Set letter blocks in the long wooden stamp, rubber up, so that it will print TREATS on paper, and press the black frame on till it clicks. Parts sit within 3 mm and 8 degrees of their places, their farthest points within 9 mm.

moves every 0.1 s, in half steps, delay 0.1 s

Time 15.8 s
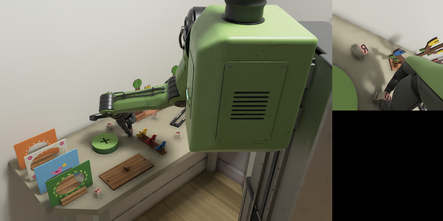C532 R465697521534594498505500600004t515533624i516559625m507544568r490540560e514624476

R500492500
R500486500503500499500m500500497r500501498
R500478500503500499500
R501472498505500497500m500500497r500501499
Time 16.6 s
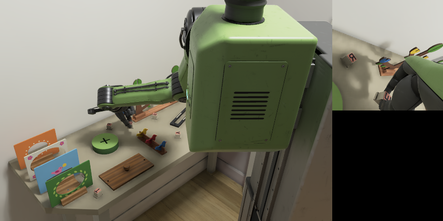C532 R465686522535594505504493600004t515533624i516559625m507544563r490542557e517622480

R487420527526484525500
R482420515524480529500
R476424496520476529500
R474432481514474528500
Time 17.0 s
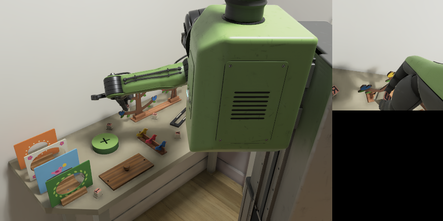C532 R461669528514596526495475597004t515533624i516559625m507545562r490543556e527612490

R478448472508478521500
R484464472504482514500
R492482480501490509500
hold
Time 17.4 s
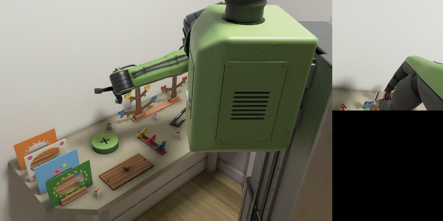C532 R456659523496595532484468593004t515533624i516559625m507545562r490543556e532601498

R498500499500500500500
hold
R500500500
hold
hold
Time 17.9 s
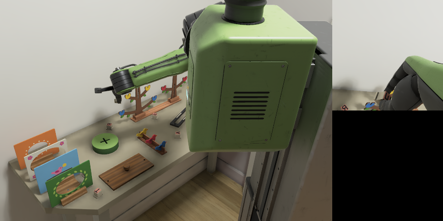C532 R456659522496595531484468593004t515533624i516559625m507545562r490543556e533600498

hold
R503502499
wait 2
R498498499
hold
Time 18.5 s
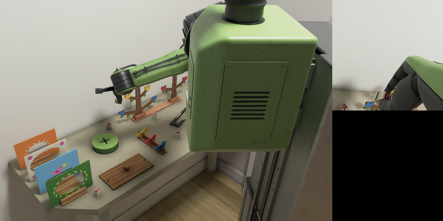C532 R456659522496595531484468593004t515533624i516559625m507545562r490543556e533600498

B500500503
B500500512
B499500526
R499500497 B499500540
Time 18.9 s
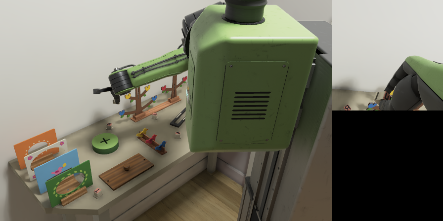C532 R453659520495595531482468593004t515533624i516559625m507545562r490543556e531600498

B500500553
R497498497 B500500562
B499500568
B499500573
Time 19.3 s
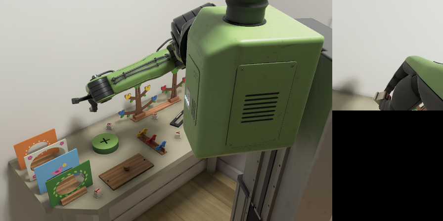C532 R432659504490595530467468589004t515533624i516559625m507545562r490543556e514600495

R501500498 B499500576
B499500575
B499500571
B499500565
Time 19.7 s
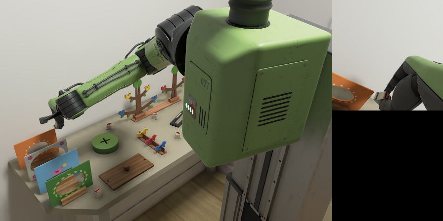C532 R407659475484595527448469579004t515533624i516559625m507545562r490543556e490600485

R502500501 B499500556
B499500546
B499500534
R502500501 B499500520
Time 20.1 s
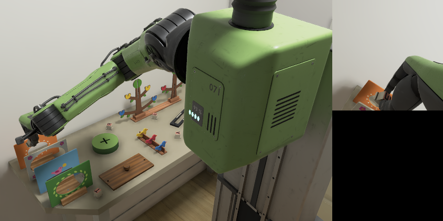C532 R395659453480595524436469570004t515533624i516559625m507545562r490543556e473600475

R501500503 B498500507
B494500499
R501500503 B488501497
B481500497
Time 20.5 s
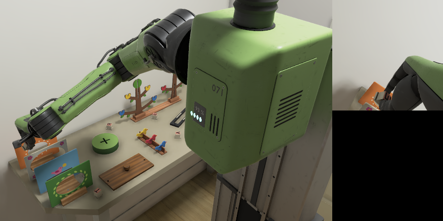C532 R395659452479595524435468569004t515533624i516559625m507545562r490543556e471600473

B473500499
B466500499
B459500497
B453500496
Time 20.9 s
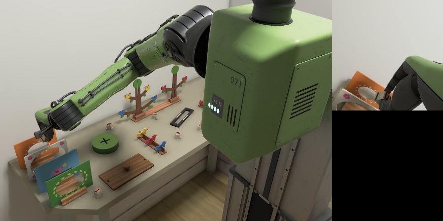C532 R407659463480595525437468571004t515533624i516559625m507545562r490543556e483600481

B448500494
B444500493
B439499491
B435499489
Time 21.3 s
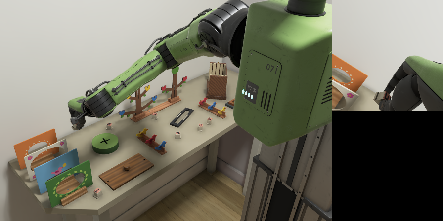C532 R429659481481595525440468573004t515533624i516559625m507545562r490543556e504600496

B432500485
B430500483
Rt503514496 B428500483
B427500483
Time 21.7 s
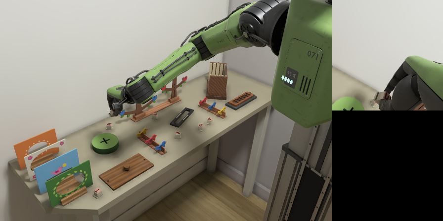C532 R458659502482595526443468576004t515533624i516559625m507545562r490543556e534600513

B427500481
B428500481
B430500481
B433500481
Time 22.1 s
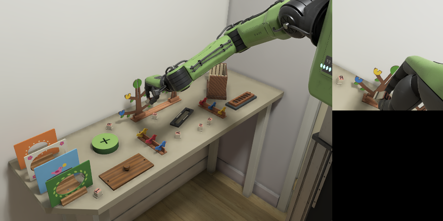C532 R491659524483595527447468579004t517533624i516559625m507545562r490543556e566600531

B436500482
B439500482
B443500484
B449500485
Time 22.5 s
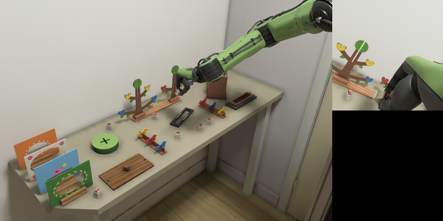C532 R520659542484595528451468581004t517533624i516559625m507545562r490543556e597600546

B455500487
B461500489
B468500491
B475500492
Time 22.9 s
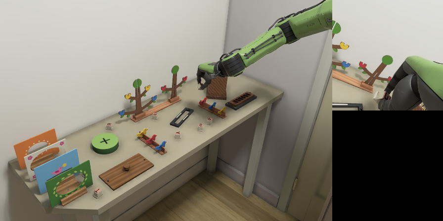C532 R541659553485595528453468583004t517533624i516559625m507545562r490543556e619600555

Rt500514495 B482500494
B489500497
hold
hold
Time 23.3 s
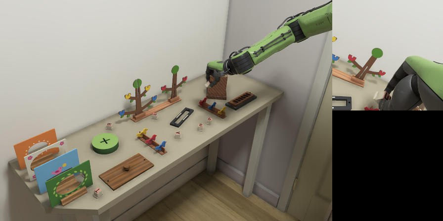C532 R549659558486595528455468583004t516533624i516560625m507545562r490543556e629600559

hold
hold
hold
R509498511504494501500 B500500500
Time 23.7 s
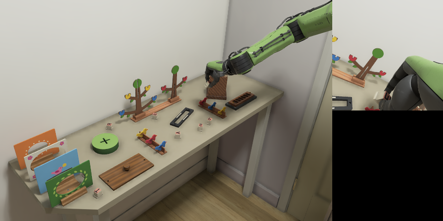C532 R548659558486595528455468583004t516533624i516560625m507545562r490543556e629600559

R518500523505486504500
R527506521504478501500
R534514513501472498500
R536520499496472494500
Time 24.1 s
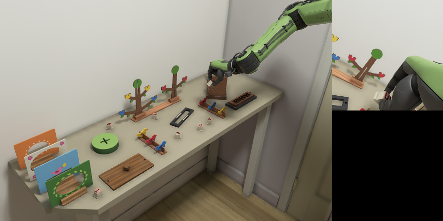C532 R552659562481594529446466576004t516533624i516560625m507545562r490543556e629588565

R533524488492478491500
R521518488494488492500
hold
R504502499
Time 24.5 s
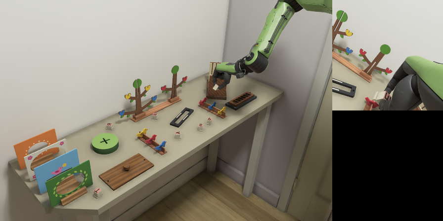C532 R558663560482596523434471569004t516533624i516560625m507545562r490543556e621572568

hold
hold
hold
hold
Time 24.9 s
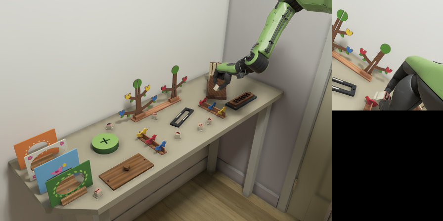C532 R558663560482596523434471569004t516533624i516560625m507545562r490543556e622572568

R498500499
hold
hold
hold
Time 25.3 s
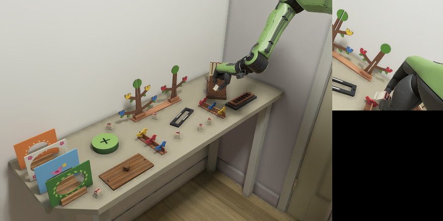C532 R558663560482596523434471569004t516533624i516560625m507545562r490543556e623573568

R498496499
R498488499e498488499
R501482498e502484501
hold
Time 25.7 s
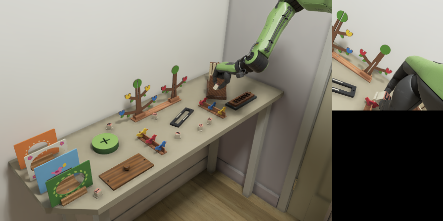C532 R558662560482596523434471569004t516533624i516560625m507545562r490543556e622572568

hold
R500500500
hold
hold
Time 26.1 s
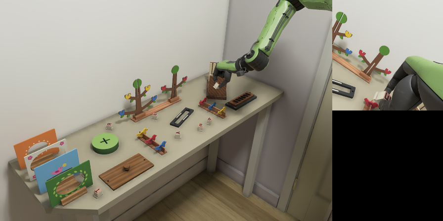C532 R558661560482596523434471569004t516533624i516560625m507545562r490543556e622571568

R501512504500492494500
R501526509500484487500
R501540515498474480500
R504550520497468476500
